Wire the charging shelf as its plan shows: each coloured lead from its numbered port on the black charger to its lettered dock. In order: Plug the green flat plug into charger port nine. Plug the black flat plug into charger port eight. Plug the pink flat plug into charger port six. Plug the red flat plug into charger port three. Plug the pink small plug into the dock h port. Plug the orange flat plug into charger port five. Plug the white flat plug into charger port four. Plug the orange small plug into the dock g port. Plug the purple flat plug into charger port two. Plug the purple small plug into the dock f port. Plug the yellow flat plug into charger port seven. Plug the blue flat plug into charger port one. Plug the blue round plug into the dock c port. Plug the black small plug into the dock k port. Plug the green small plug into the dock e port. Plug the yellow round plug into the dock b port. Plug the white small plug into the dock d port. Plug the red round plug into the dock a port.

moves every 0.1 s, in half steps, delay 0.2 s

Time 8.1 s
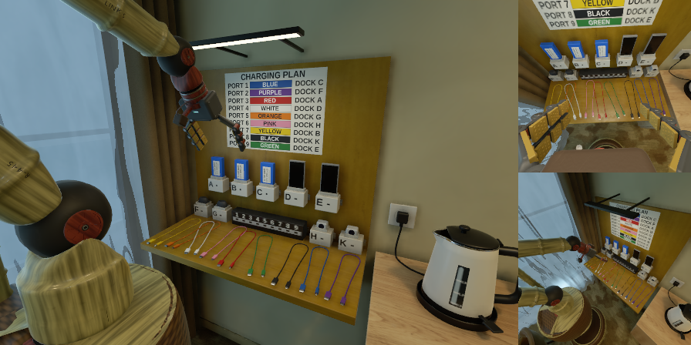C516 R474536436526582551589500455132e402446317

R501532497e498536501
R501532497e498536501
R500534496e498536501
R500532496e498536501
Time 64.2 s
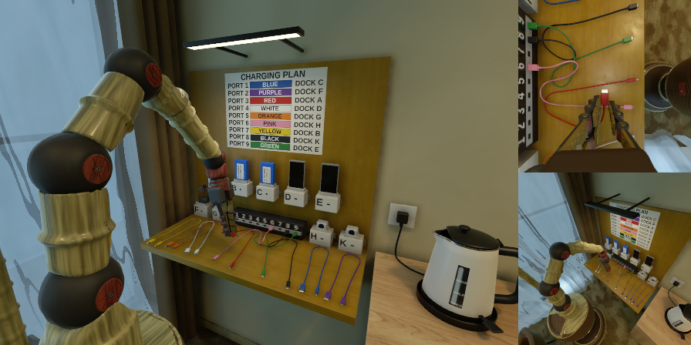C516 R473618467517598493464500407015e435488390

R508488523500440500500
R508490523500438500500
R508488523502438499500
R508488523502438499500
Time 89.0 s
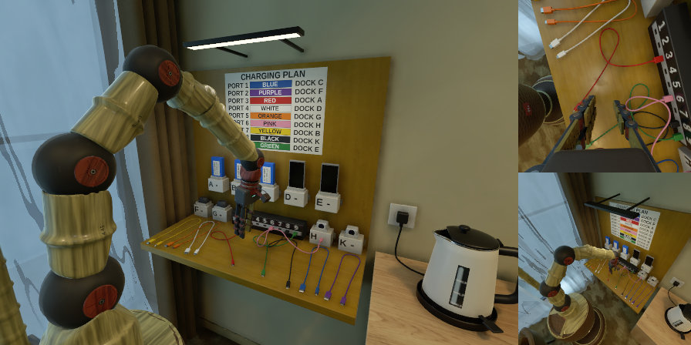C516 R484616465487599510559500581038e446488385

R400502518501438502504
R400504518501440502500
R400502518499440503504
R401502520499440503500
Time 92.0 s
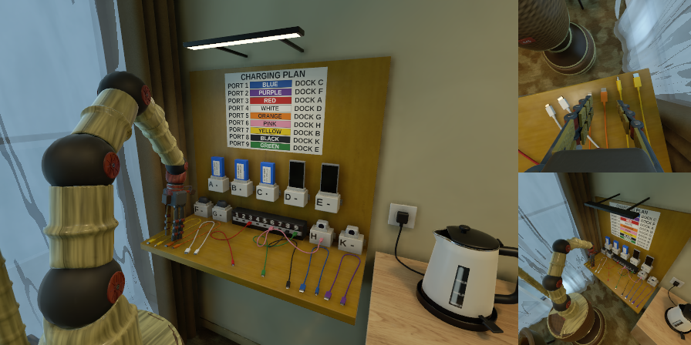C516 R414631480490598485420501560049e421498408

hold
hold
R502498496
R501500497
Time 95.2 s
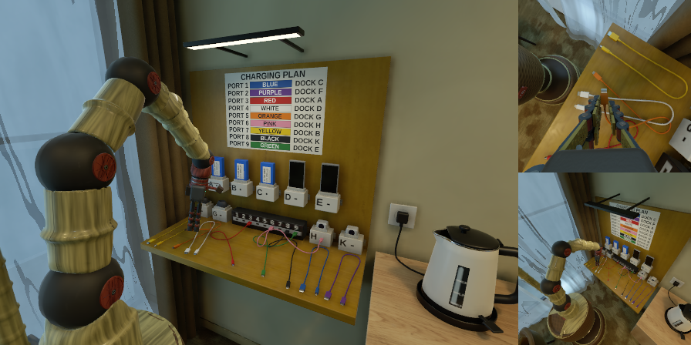C516 R437620480481598499494500600015e431491397

R559488496500562500500
R559488496500560500500
R559490496500560500500
R559490496500562500500
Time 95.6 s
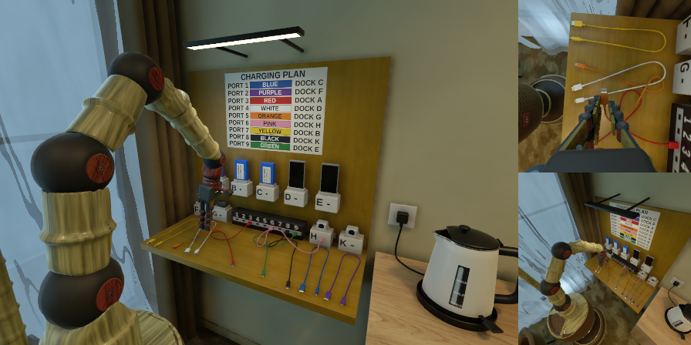C516 R452618479483598508544500590015e436489392

R559490496502562499500
R559488496502560499500
R559490496500560500500
R559490496500562500500
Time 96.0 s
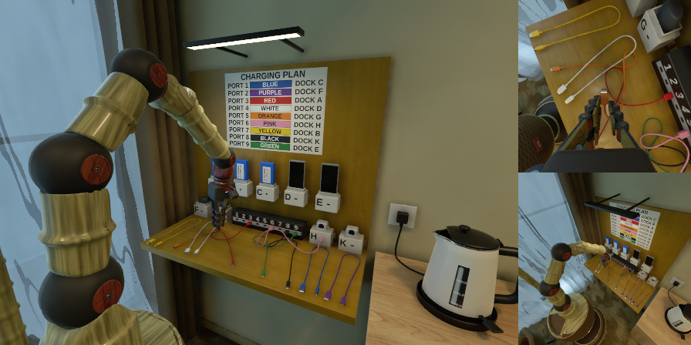C516 R463617479488598515576500565015e438488390

R559490496499562498500
R559488496499562498500
R561488495502562499500
R561490495502562499500
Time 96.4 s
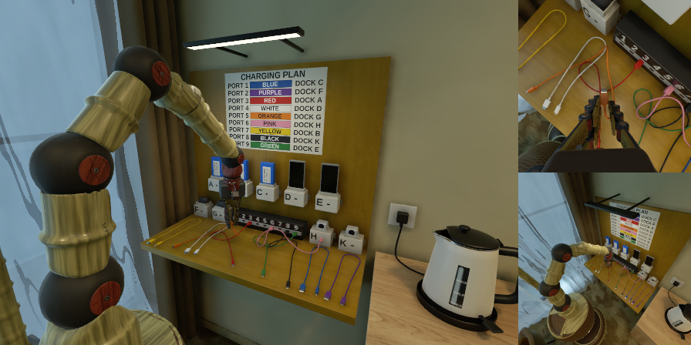C516 R475615478496598518597500524015e441488388

R560490498500560500500
R561494511500556500500
R563502529500550500500
R557512549499532498500
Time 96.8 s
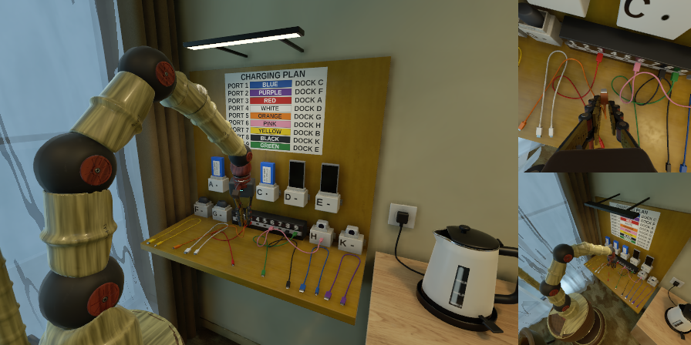C516 R490613479505598518596500473015e445488389

R543524560501512497500
R528540551
R515552531
R507548515
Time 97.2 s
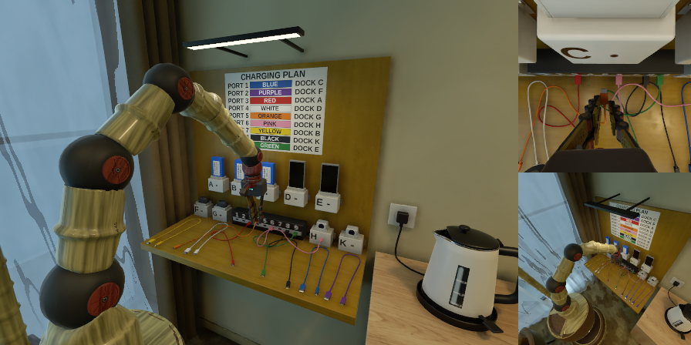C516 R500619491508598516591499459015e451496401

R503536505
R500520500
hold
R499498498
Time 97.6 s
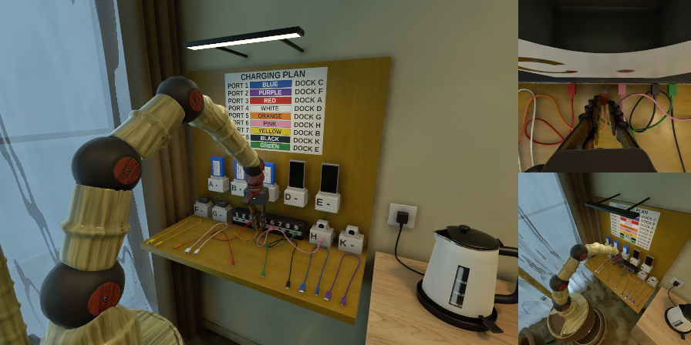C516 R501628493508598517592499460015e454500405

hold
hold
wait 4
R503496501499508503500
R505496504499514503500
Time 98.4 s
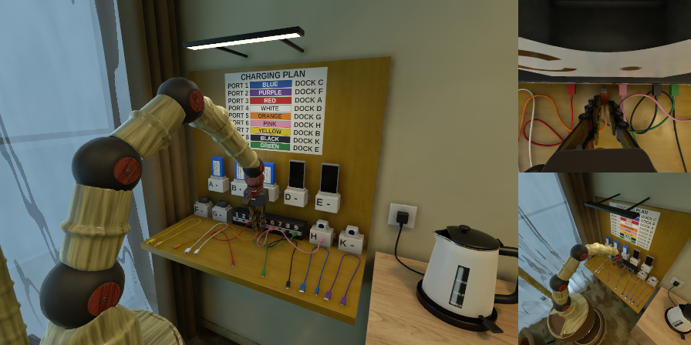C516 R501628493508598517592499460015e454500405

R505496504498512501500
hold
R500496500500502500500
hold
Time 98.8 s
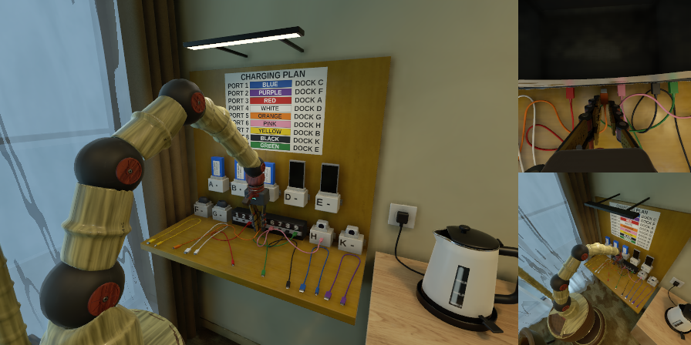C516 R502628494508598515588500453015e454501407

hold
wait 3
R503496501
R505496504499500498500
R506498506
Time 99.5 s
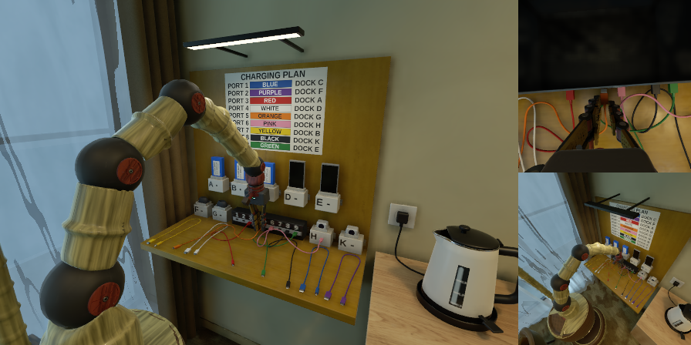C516 R502628494508598515588500453015e454501407

R503498505500498500500
R503496505500496500500
R506496506500496500500
R505496508
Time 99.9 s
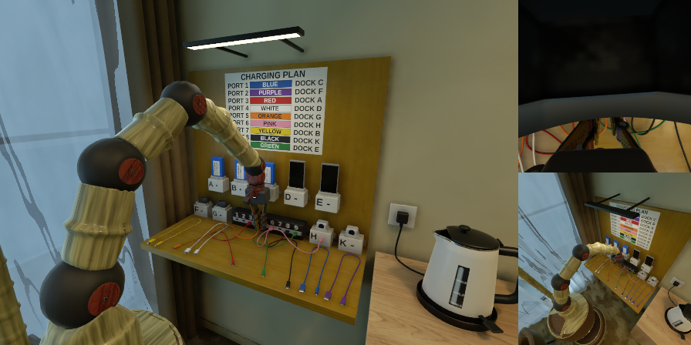C516 R503628496508599514589499453015e455503408

R506496510500498500500
R507496512
R509496514
R509494514
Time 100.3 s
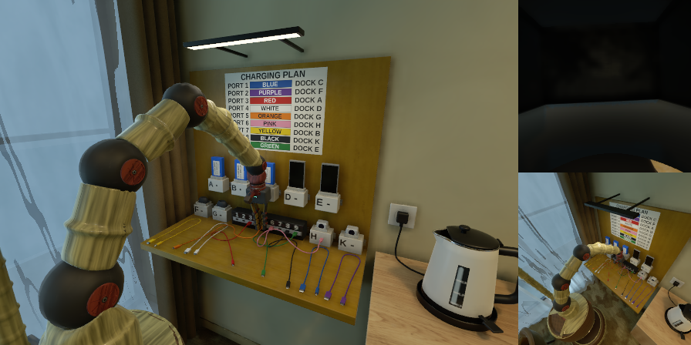C516 R503628496508599513589499455015e456504410

hold
R504496507
R504498507
R500498500
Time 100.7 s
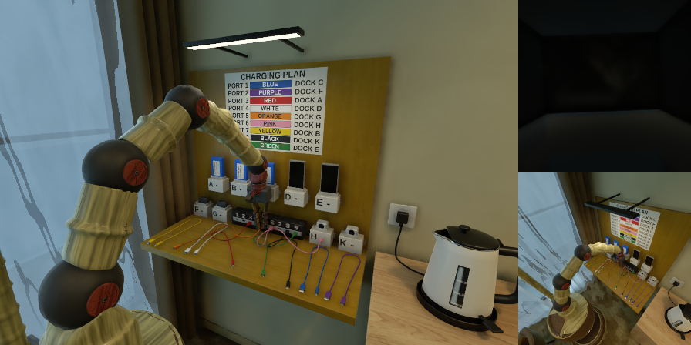C516 R504628498507599512589499455015e456504411

R498498494
R497498492
hold
hold
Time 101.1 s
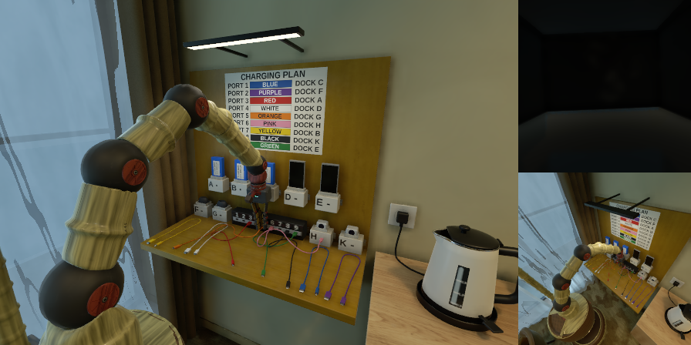C516 R504628498508599514589499455015e456504410

R501498497
R501498502498500501510
R501498502500500500509
hold
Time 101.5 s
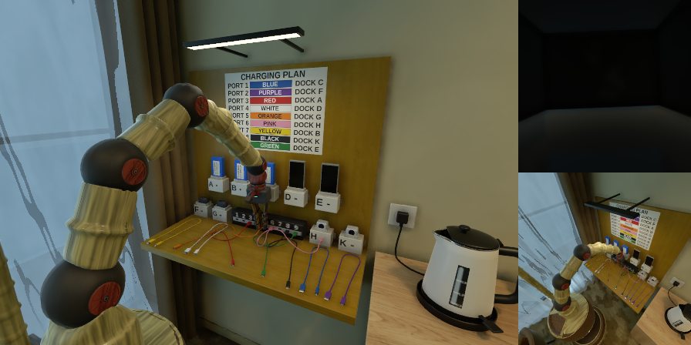C516 R504628498508599514589499455015e456503409

hold
hold
R502496499
R501494497
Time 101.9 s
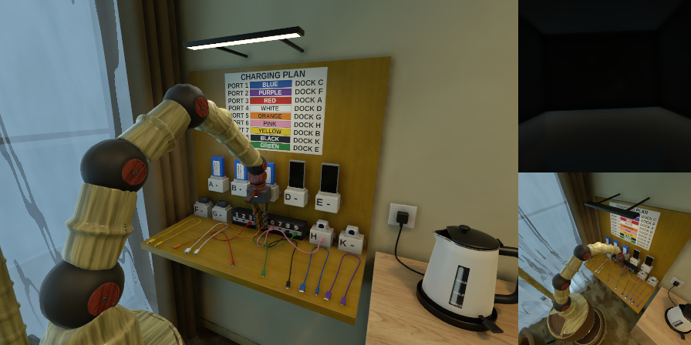C516 R504628498508599514589499455023e456504410

R500494496
R498492494
R496468490
R492442484
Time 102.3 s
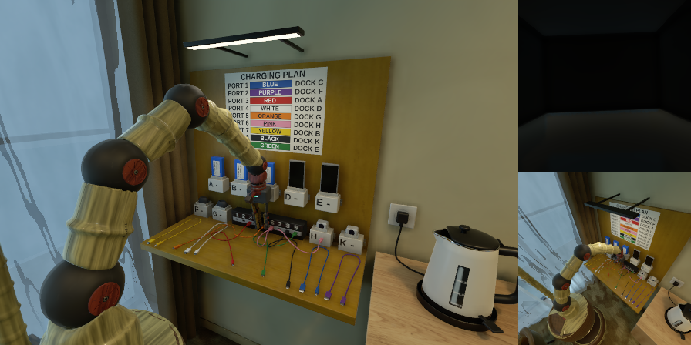C516 R504628498508599514589499455024e456504410

R482434464
R470444441499502503500
R457460428499512503500
R446474425500524500504
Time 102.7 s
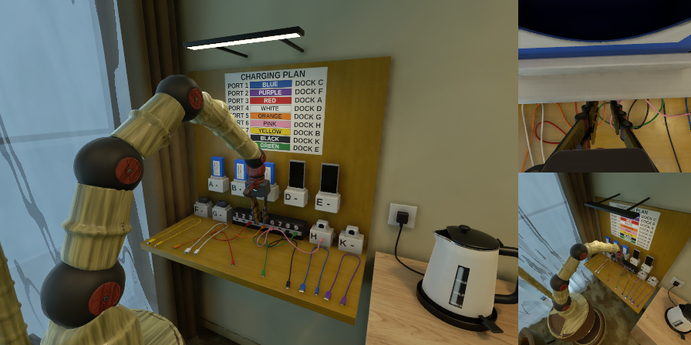C516 R501618492508599515589499455024e451495400

R440488443500540500500
R440498469498552501506
R444504486498558501500
R446506489498560501508
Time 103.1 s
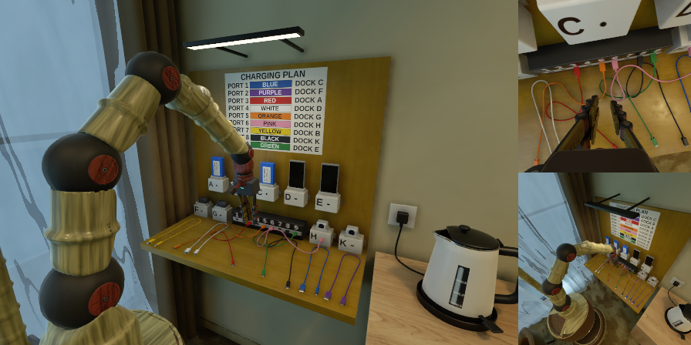C516 R490613479511598514577500436024e442488390

R448502488499560503500
R446502487501560502500
R446502487501562502503
R448502488500562500505
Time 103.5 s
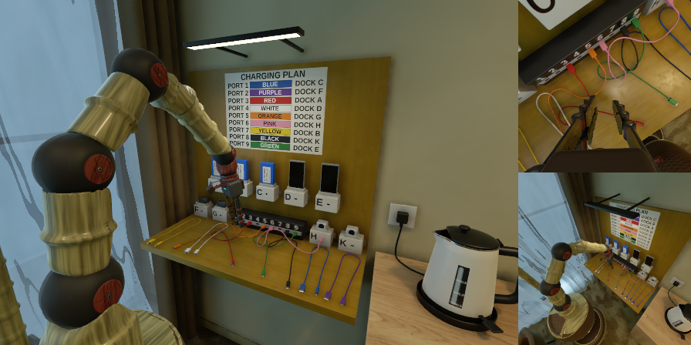C516 R478614477516599507541499409032e436488390

R448502488500560500500
R446504489501560502500
R446504487501560502500
R446502487499560503505
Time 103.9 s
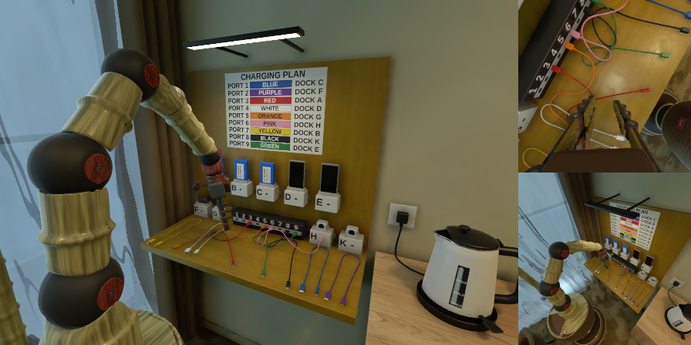C516 R468615475518598500502500400037e433488391

R448502488501560502500
R448502488500560500504
R446504487498560501500
R445504488499560503500
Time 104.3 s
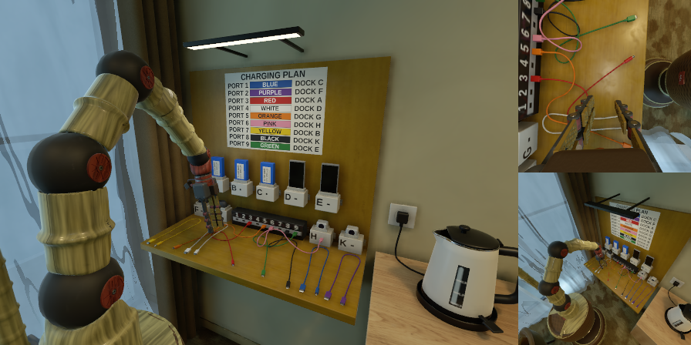C516 R454617473516598492453500412043e428489394

R446504487501560502500
R448502488500560500505
R448502488500560500500
R450506489501558502503
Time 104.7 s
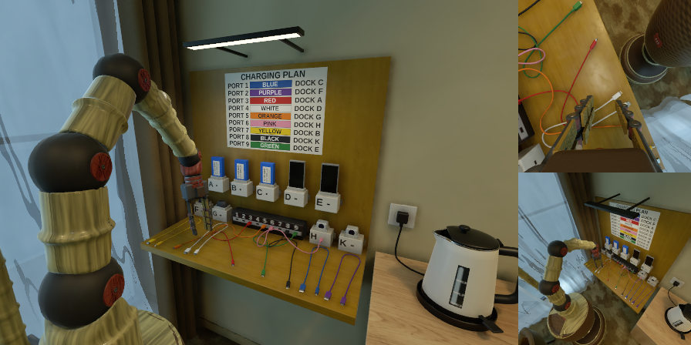C516 R442618470511598485419500441045e426490395

R458516493501550502500
R468528499499538503500
R485534502499522503500
R498532504501510502500
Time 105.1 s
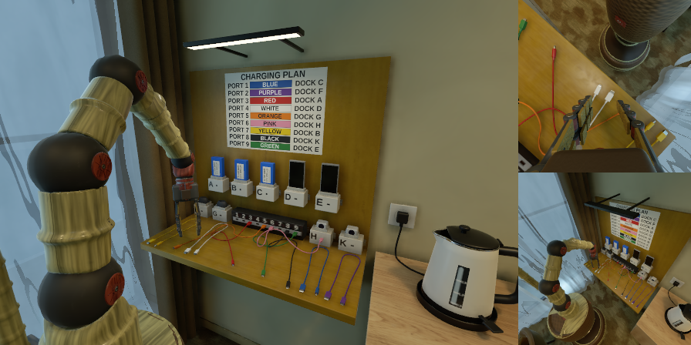C516 R433620469506598483403501474050e424490397

R503518501
Re500500519
hold
R501498497
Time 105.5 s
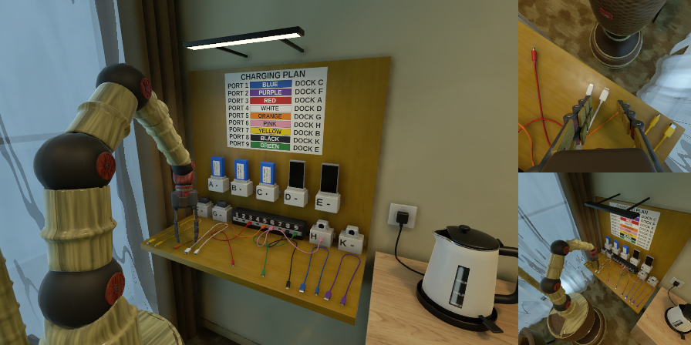C516 R431627470503598482401500485050e424493401

hold
hold
hold
R502496499500482500500
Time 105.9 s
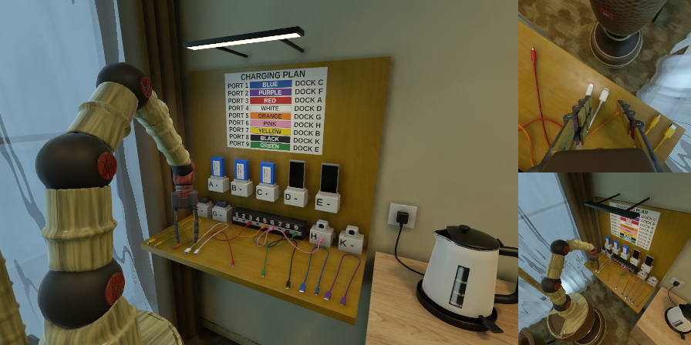C516 R431627470503598482401500484050e424493401

R502496499500462500500
R502496499500454500500
R502496496499450498500
R502496496499450498500
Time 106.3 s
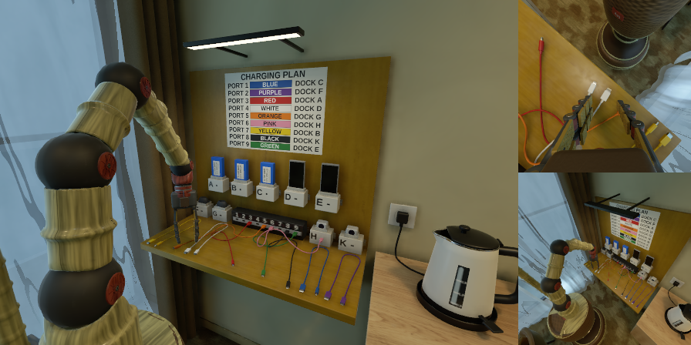C516 R431627470507598483407500463050e423493401

R501496497500450500500
R502496499500450500500
R503496498500450500500
R502498499500450500500
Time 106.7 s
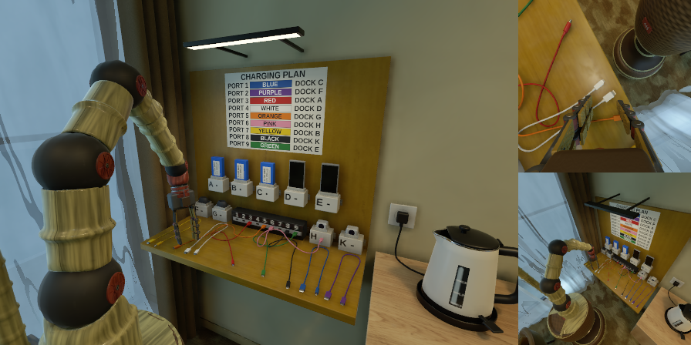C516 R432627470512598486425500434050e422492400

R502496499502450499500
R501496497500450500500
R502496496500450500500
R503498498500450500500
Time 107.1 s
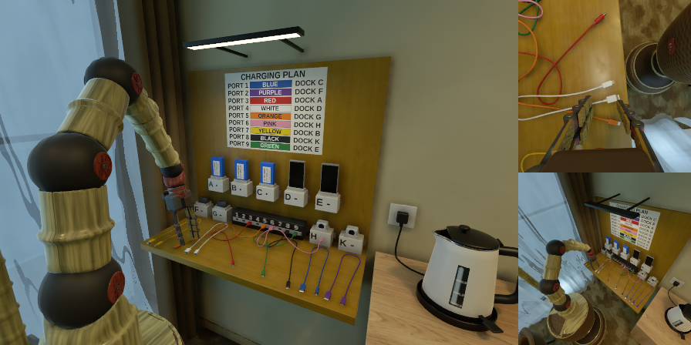C516 R432627471517598491455500411050e421491397

R502496499500450500500
R501496497500452500500
R502496499500452500500
R502496499500450500500
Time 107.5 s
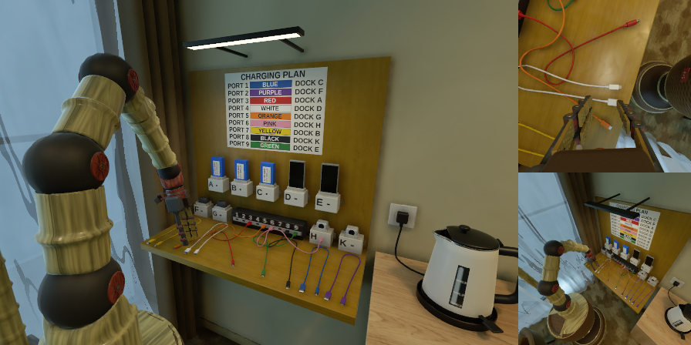C516 R432627470519598498491499400050e420490394

R501496497500450500500
R502496499502450499500
R502496499502450499500
R503496498500450500500
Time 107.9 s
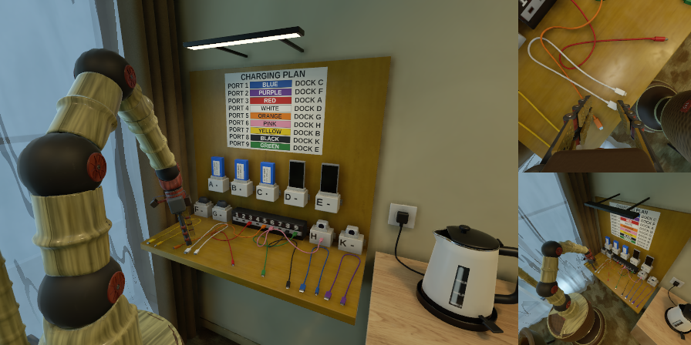C516 R432627471518598505529499404050e420488391

R503496498500450500500
R502496499500450500500
R502496499500450500500
R501496497500450500500
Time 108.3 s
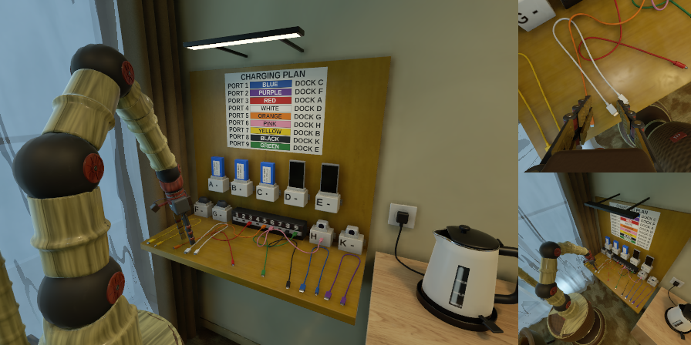C516 R433627471515598511562499422050e421487388

R501496497500452500500
R501496497500452500500
R502498496500450500500
R502496499500448500500
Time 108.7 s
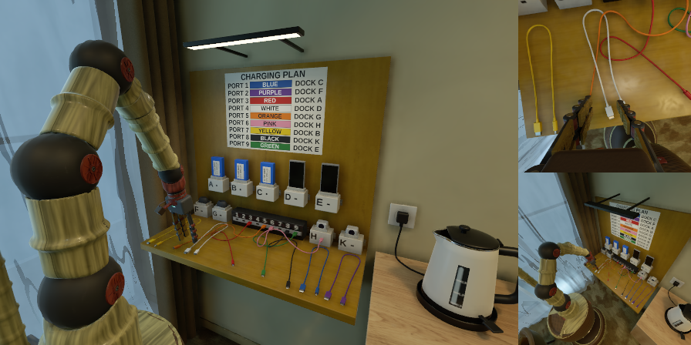C516 R433627471510598516587499450050e422485386

R502496499500450500500
R501496497500450500500
R501498497500450500500
R503496498500450500500
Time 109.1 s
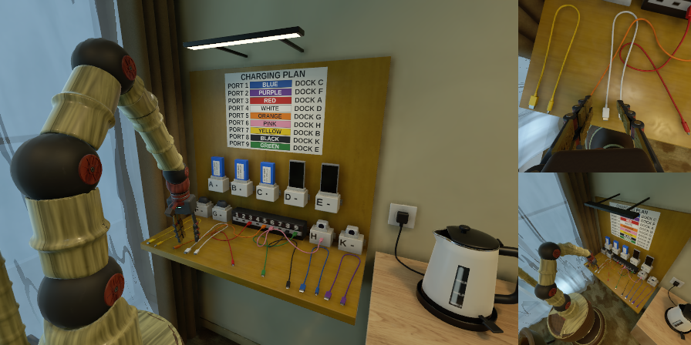C516 R433627471503598518599500486050e424485385

R502496496500450500500
R501496497500450500500
R501498497501450497500
R502498499501448497500
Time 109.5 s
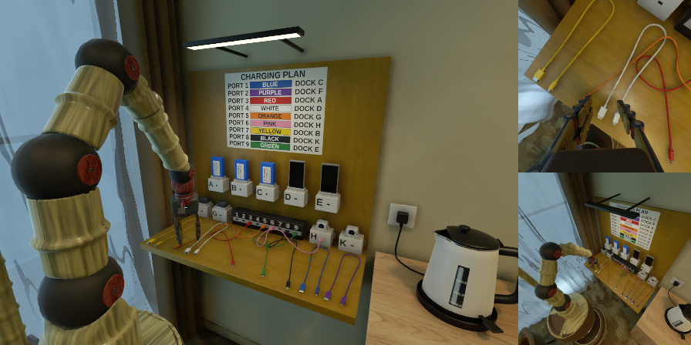C516 R433627471496598518597500524050e426485385

R501496497500448500500
R502496496498450501500
R502498496500450500500
R501498497500450500500
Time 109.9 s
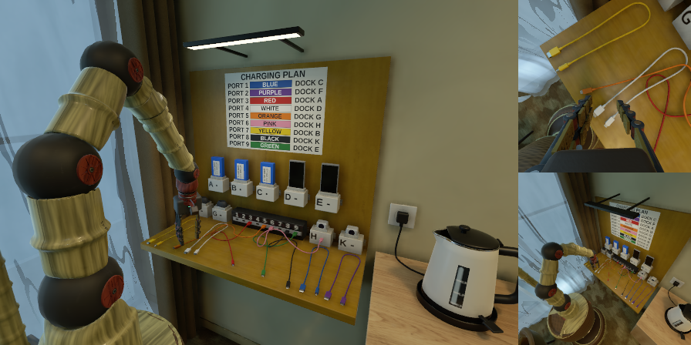C516 R433627471490598515581499558050e427486386

R501496497500450500500
R502496499500450500500
R502498496500450500500
R502498496500450500500
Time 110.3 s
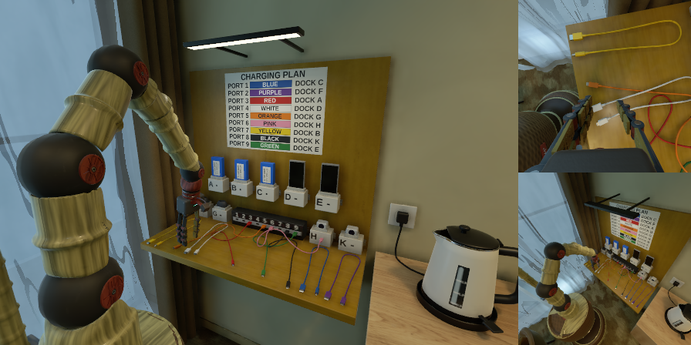C516 R433627471485598510554500584050e429487388

R501496497500450500500
R501496497500450500500
R501496497500450500500
R502498496500450500500
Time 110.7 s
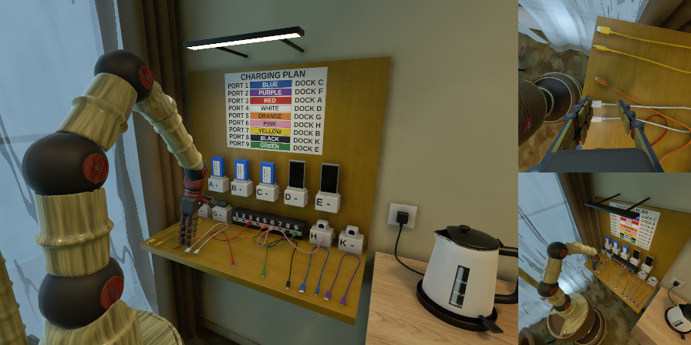C516 R433627471482598503518500598050e430489391

R501496497500452500500
R501496497500452500500
R502496496502450499500
R502498496500450500500
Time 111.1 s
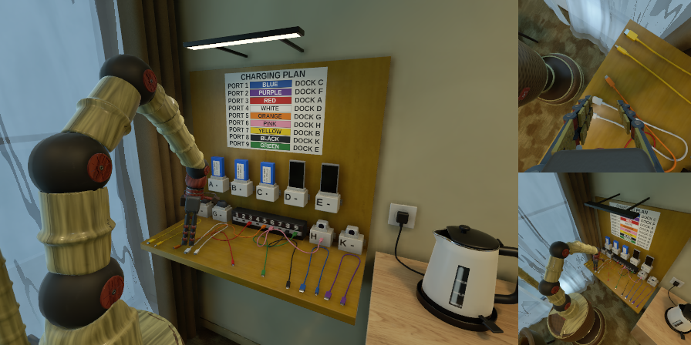C516 R433627470482598495476500597050e430490395

R502498496500450500500
R501498497500450500500
R501496497500450500500
R502496496499450498500
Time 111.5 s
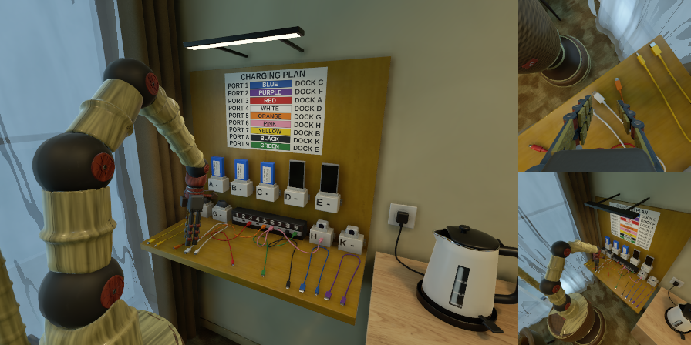C516 R433627470485598489442500581050e430492398

R503496498500452500500
R502496496500454500500
R502498496500458500500
R501498497500468500500
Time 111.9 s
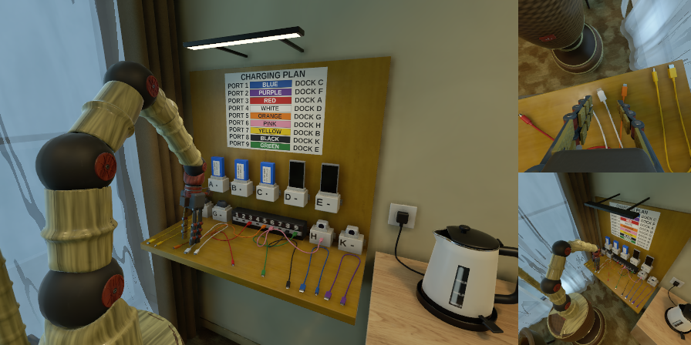C516 R434627470490598484416500555050e429493400

R501498497500480500500
R501496497502488499500
R501496497502494499500
R501496497500498500500
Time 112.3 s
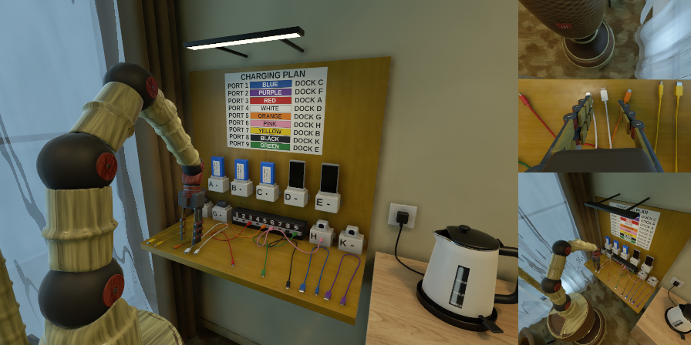C516 R434627470493598483408500539050e428493400

hold
hold
R500510493502500499479
R498522489503498501476
